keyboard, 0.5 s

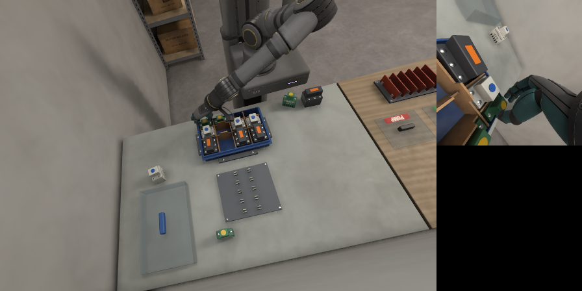R -175 691 490, -8 96 28, -98 -3 -21, 28, tips 13 19 105, 17 60 106, 4 60 106. Base. Camera 773, -15 87 46, 99 17 0

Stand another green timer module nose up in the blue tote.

> r24 w1 z13 thumb 0 -5 0 index 0 5 0 middle 0 4 -1
